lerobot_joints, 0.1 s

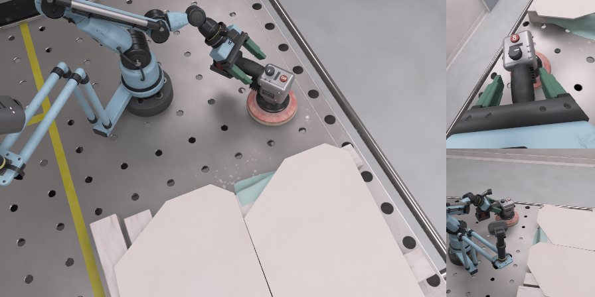R joints -39 -32 126 -35 53 -118, 295 113 136, 76 2 -65, -12 -98 -17, 75. Camera 478 -566 1035, -17 41 -89, 93 37 -1
{"j1.pos": -39.0, "j2.pos": -31.7, "j3.pos": 125.9, "j4.pos": -35.1, "j5.pos": 53.0, "j6.pos": -117.5, "grip.pos": 79}

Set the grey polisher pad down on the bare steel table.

{"j1.pos": -38.9, "j2.pos": -31.7, "j3.pos": 126.4, "j4.pos": -35.2, "j5.pos": 52.6, "j6.pos": -117.4, "grip.pos": 85}
